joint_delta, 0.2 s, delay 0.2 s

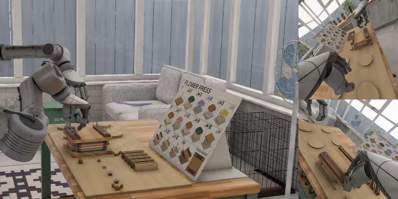R joints 49 36 -58 122 28 -86 60, 593 -55 106, 4 3 -100, 93 36 4, 1, tips 18 39 123, 19 66 124, 7 47 73, -11 45 65. L joints 44 67 -40 99 95 -61 -28, 656 317 121, 0 0 -100, -51 86 0, 34, tips 14 -26 134, 25 -75 135, 6 -76 135, -11 -76 131. Torso joints 739. Base. Camera 274 -1629 526, 34 92 -19, 94 -34 3

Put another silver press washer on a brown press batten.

R485496491489481515497499t500504499i500496499m500500500r500499500 L500500500500500500500499t500500500i500499500m500500501r500500500 B500500500
